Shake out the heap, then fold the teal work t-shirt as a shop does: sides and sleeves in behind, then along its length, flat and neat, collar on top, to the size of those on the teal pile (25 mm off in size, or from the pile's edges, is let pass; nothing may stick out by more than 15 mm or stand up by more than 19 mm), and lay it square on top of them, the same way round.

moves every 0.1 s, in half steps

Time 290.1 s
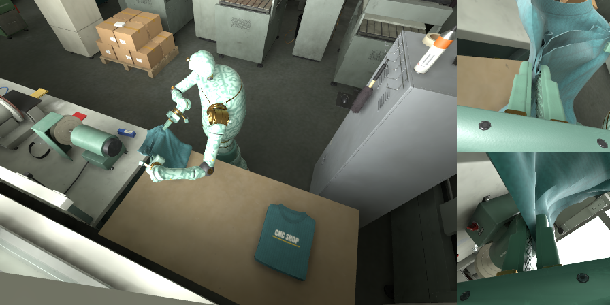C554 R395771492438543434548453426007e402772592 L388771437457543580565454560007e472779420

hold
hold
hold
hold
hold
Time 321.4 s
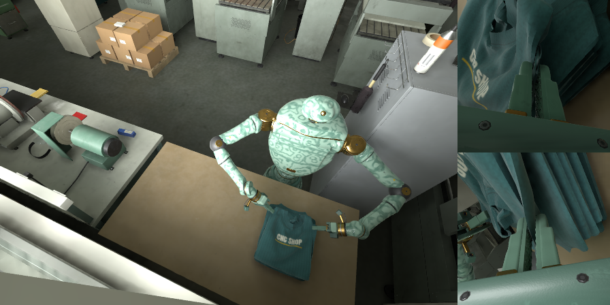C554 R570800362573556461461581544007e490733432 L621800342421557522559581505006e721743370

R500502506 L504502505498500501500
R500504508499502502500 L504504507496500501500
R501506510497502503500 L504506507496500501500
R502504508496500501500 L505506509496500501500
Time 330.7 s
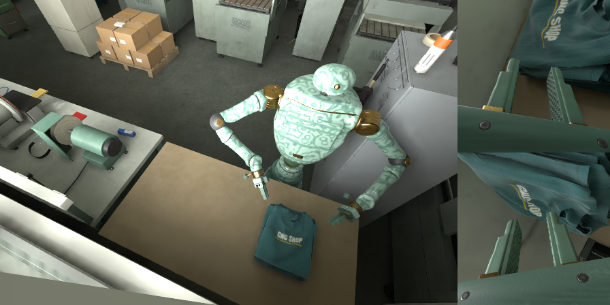C554 R559779374535556425542562567029e491705447 L635775340414528457499583555031e732733410

R502500501511518477500 L498498499516480513500
R500500500511518477500 L498500499517478510500
R500500500511518477500 L498500499519476510500
R502500501509516477500 L496498499517478508500
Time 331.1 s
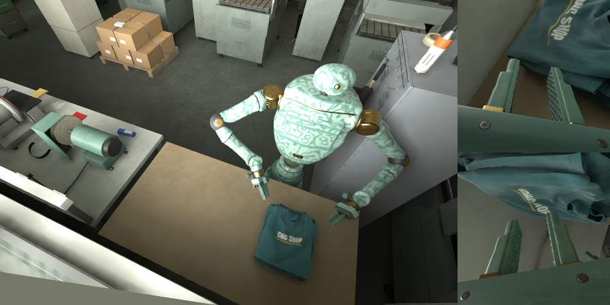C554 R559779373535557425559549565029e490707449 L635775339420528448485575564031e732734412

R502500501505510486500 L498500500510488506500
hold
hold
hold
hold
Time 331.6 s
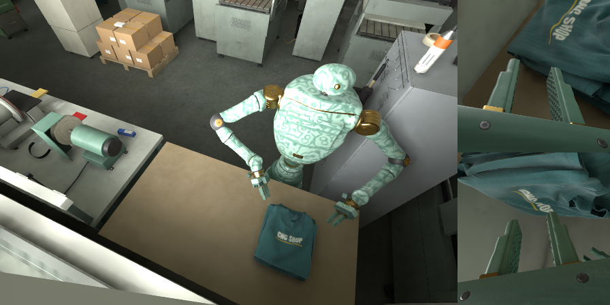C554 R560779374535556425564544563029e490709450 L635776339422528445479572566031e732733411

hold
hold
R500500500 L498500500
hold
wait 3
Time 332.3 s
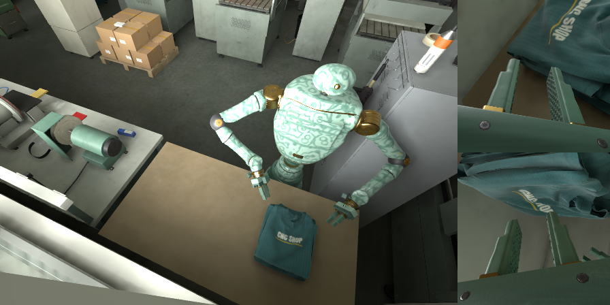C554 R560779374535556425564544563029e490709450 L634776339422528445480572566031e732734411

Le504492491
L500498500
Le505488486
Le505482480
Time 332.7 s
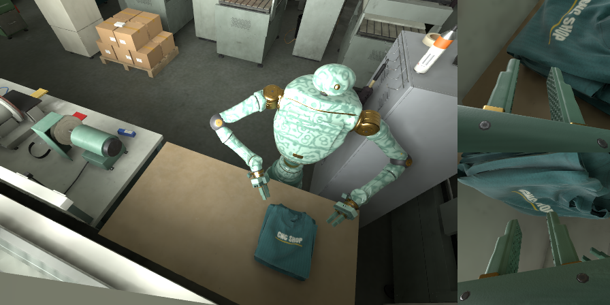C554 R560779373535556425564544563029e490709450 L634776339422529445480572566031e732732409

Le506476474
L500498500e504470466
L500498498e502466460
Le500464459
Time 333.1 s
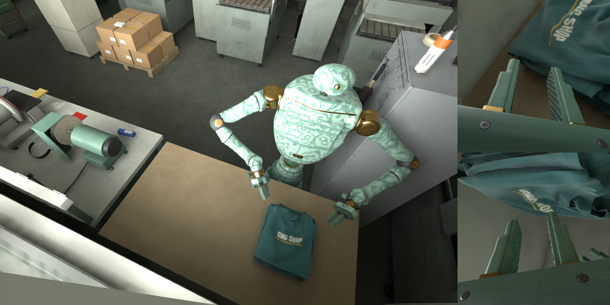C554 R560779374535556425564544563029e490709450 L634776339422529445480572566031e733726402

L500498500498500500500e498466461
Le497468464
L500498502500500500500e496470466
Le495472470
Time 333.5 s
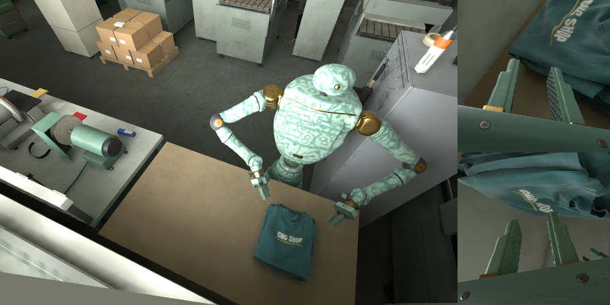C554 R560779373535556425564544563029e490709450 L634776339422529445480572566031e733718394

L500498500e493474471
Le488476470
L500500500500500502500e489476472
L500500500e487478472
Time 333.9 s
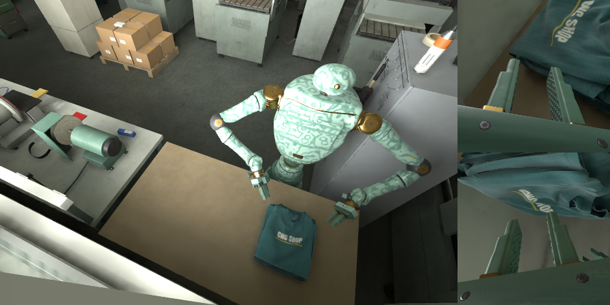C554 R560779373535556425564544563029e490709450 L634776339422528445479572566031e731713387

L499500502e487478472
Le484476471
L498500500e482476469
Le483482475
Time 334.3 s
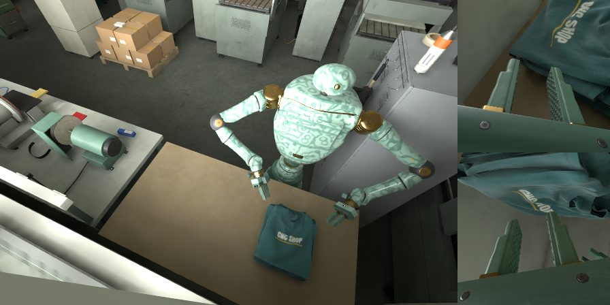C554 R560779374535556425564544563029e490709450 L634776339422528445480572566031e727708381

hold
hold
hold
hold
R500500500505508488500 L498500500507490504500
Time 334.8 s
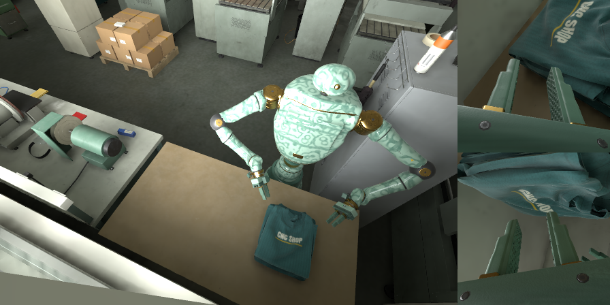C554 R560779374535556425564544563029e490709450 L634776339422529445480572566031e727707380

R500500500511516479500 L498500500517480508500
R500500502511518477500 L499500502519478510500
R502500501511518477500 L498500500517478510500
R502500501510518475500 L496502501519476510500
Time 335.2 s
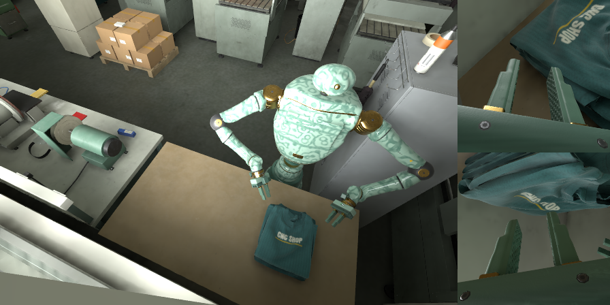C554 R560779374535557425578526557029e490711452 L634776339429531437464561571031e726709380

R502500500511518477500 L496502501518476508500
R502500501511518477500 L497502503520478507500
R504500501510518475500 L497504505522480505500
R504502501510518475500 L496506507522480505500
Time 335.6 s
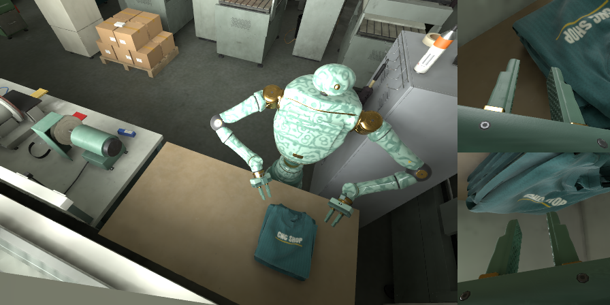C554 R560779374535557425587509548029e490714454 L633776340437537432451549572031e724710379

R502502501511518477500 L497508511521480503500e487502489
R502500501511518477500 L497508513523480502500
R502500501511518477500 L496508516523480502500
R504500501511518477500 L496512516523480502500
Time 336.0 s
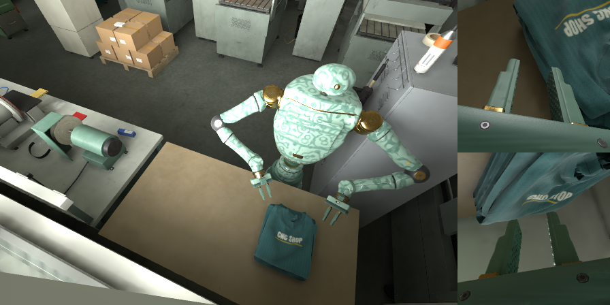C554 R561780374535556425593486534029e491717456 L632779342448550430438534571031e722711377

R504500501511518479500 L496512516523480502500
R504502501515520484500 L496510516524480504500
R502504500517522494500 L494508516522480505500
R506506500517522504500 L494510516521480503500
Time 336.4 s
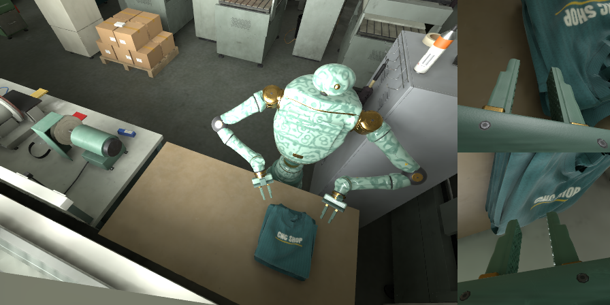C554 R562780374530561427595473517029e492718455 L631781346457560433427520565031e719713375

R511508501518520508500 L495508514521480503500
R507504502512514505500 L496506509
R502500501 L499502502504496501500
hold
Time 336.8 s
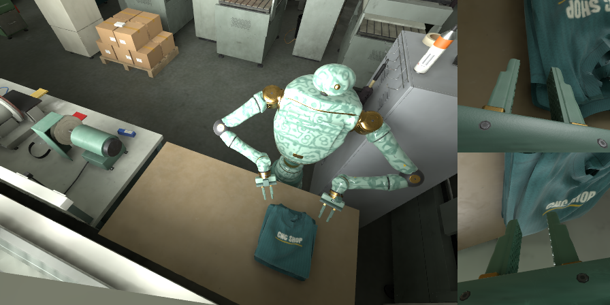C554 R563781374521568429597475504029e494719450 L630782348462567436421513560031e717715374

hold
R508504500509510504500 L499502504510494500500
R516508500518520506500 L495506512523488500500
R523510500522522507500 L493508512527484501500
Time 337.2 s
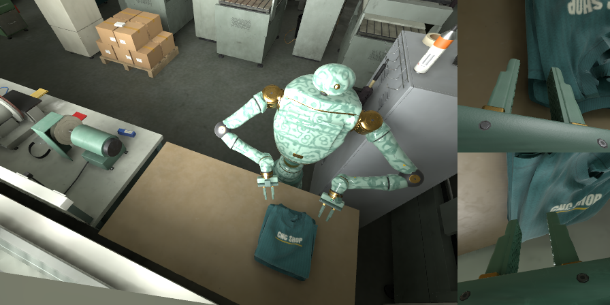C554 R565782374514573433597477496029e497721446 L630783349465572440418508557031e715714373

R525510500523522509500 L493508512527484501500
R525510502521524509500 L493508514527484501500
R527510501520524507500 L491508513525484502500
R525508502520520507500 L492506510523486500500
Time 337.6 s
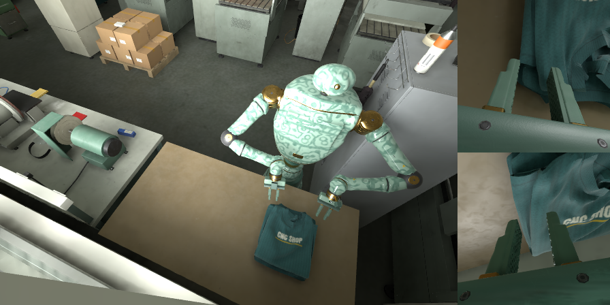C554 R570785374499583444596485476029e506725435 L628785351471582452412496547031e712714371

R521506503517516508500 L494504510520488499500
R515504502512512505500 L496504507515492500500
R511502501507508502500 L497502505508496500500
L499500502504498501500
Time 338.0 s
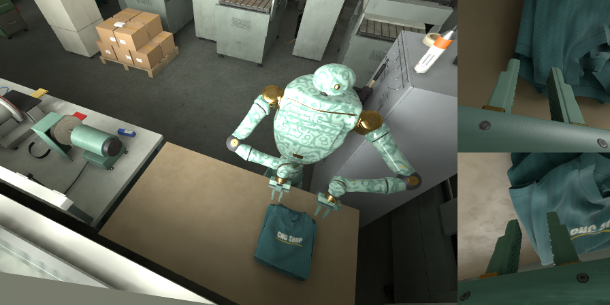C554 R574786374491588453593492466029e513726429 L627786353474588459409492540031e710713369

hold
hold
R500500502500504498500 L500500502500498500500
R500502502499506496500 L501500504501494504500
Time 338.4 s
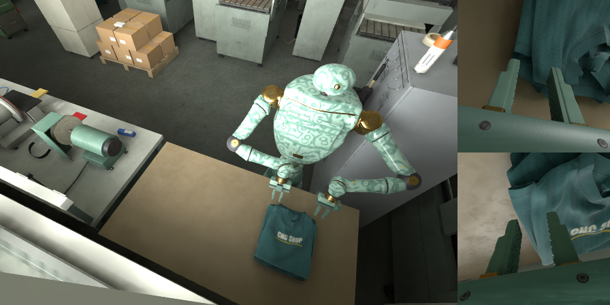C554 R574786374490588453593491464029e513726429 L627786353474588460408491539031e710713369

R502502501496510493500 L499502504500488508500
R505502503493516489503 L497502505501482512500
R505504503493520487500 L496502507504478516500
R505504503492522485500 L498502507502476516500
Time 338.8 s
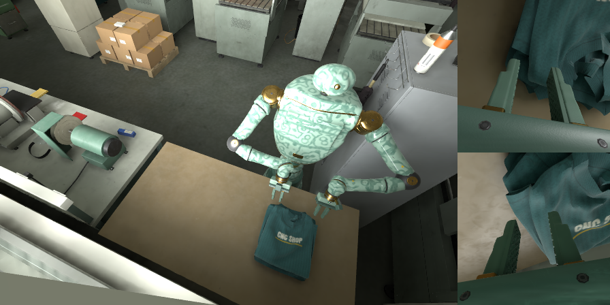C554 R575787375491587451587483455032e513729431 L626787354472586458405482527031e711715371

R507504502490524486500 L498504509502474516500
R507504502490524486500 L496504507502474518503
R507504502490522484500 L498504507502474518500
R505504503490522484500 L498504507502476518500
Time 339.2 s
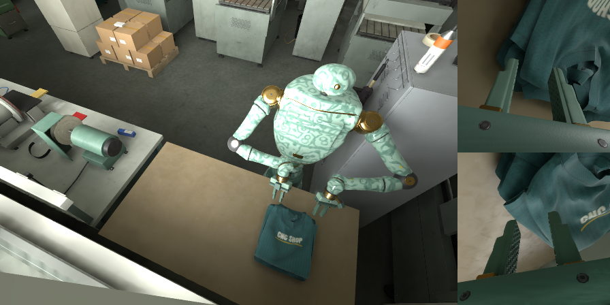C554 R576788375492584447575470442032e514733434 L626788355469584454405469508034e712719373

R505504503492524485500 L498504507502474518500
R505504503492522485503 L498504507502474518500
R507504502490522486500 L498504507502474518500
R505504503490524486500 L498504509502476518503
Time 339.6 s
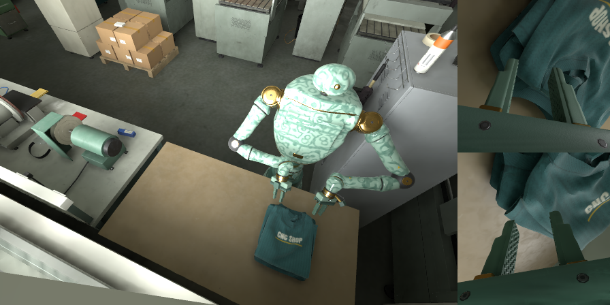C554 R577789375492582443560458432035e516738438 L625789357468581450411457488034e713723376

R505504503490524484500 L498504509502476516500e500514508
R505502503490522484500 L500504508502474516500
R505502503492522485500 L500504506502474518500
R505504503492522485500 L498504507502474518500
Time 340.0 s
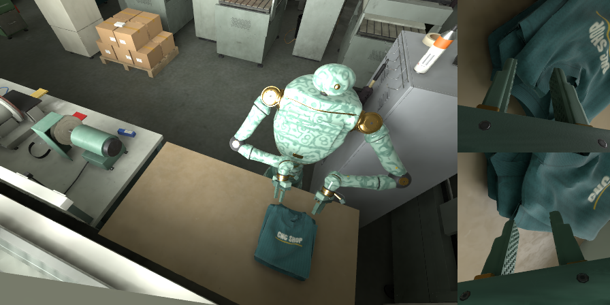C554 R578789376491579439541447426035e518742441 L625789358467577446421446470037e713727379

R507504504490522486503 L498504507502474518500
R505504503490524486500 L498504509502476516503
R505504503492524485500 L500504508502476516500
R505504503492522485500 L500504506502474518500
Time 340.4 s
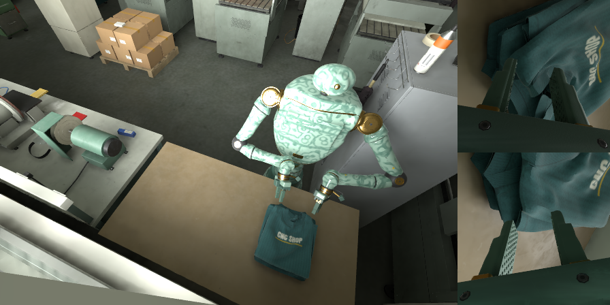C554 R579790376489576436524440424038e521747445 L624790360468575442434439457037e712732382

R505504503490522486500 L498504507502474518500
R505504503490524484500 L498504509502474518500
R505504505490524484500 L500504508502476518500
R505504505490522486500 L500504506502476516500
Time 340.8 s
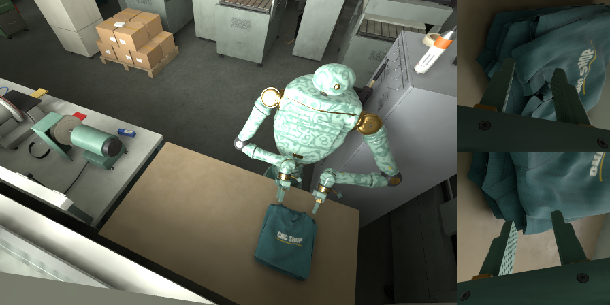C554 R580791377487573433503433426038e525751450 L624791361470572438453432443040e711736386

R503504503493520487500 L500504506503476514500
R502502501493518489503 L499504504503480514500
R502500501496512491500 L499502504500486510500
R503502503497506495500 L501500504499492504500
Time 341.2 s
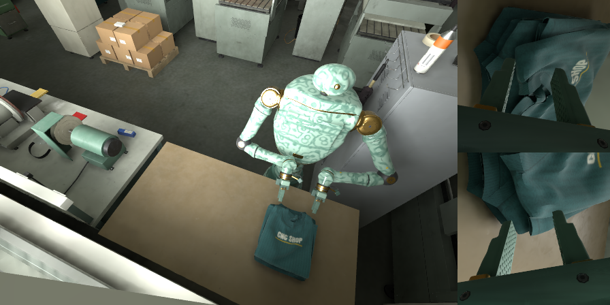C554 R581792377484571432485430431041e528754453 L624792362473571435472429435040e710740389

R500500502498504499500 L500500502500496502500
hold
hold
R500504498 L498504500
